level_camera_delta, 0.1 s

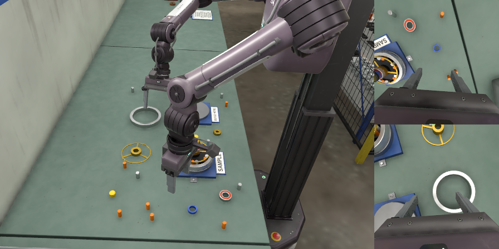R -80 703 983, -7 95 -31, -98 0 21, 93. L 8 644 565, 0 100 1, -47 0 -88, 70. Base. Camera 762, 3 62 78, 100 -5 0

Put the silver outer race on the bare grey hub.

R505508491494500501467 L529501484499519500460 B500500500
